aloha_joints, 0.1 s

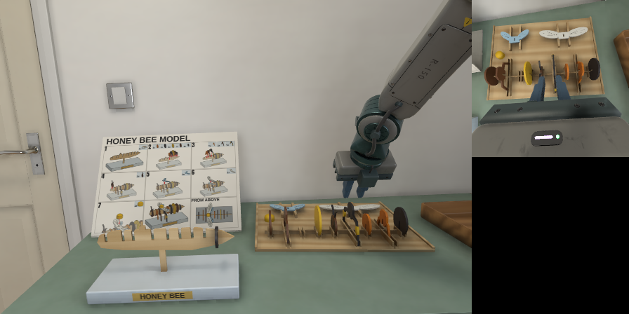R joints 16 34 22 103 115 -15 62, 703 -9 137, 60 -5 -79, -8 -100 0, 22. Torso joints 487. Base. Camera 45 264 355, 98 0 -18, -1 -100 -4
[0.282, 0.596, 0.379, 1.800, 2.001, -0.261, 1.085, 0.20, 0.487, 0.000, 0.000, 0.000]

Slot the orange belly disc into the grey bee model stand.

[0.373, 0.656, 0.411, 1.740, 2.016, -0.243, 0.996, 0.20, 0.487, 0.000, 0.000, 0.000]
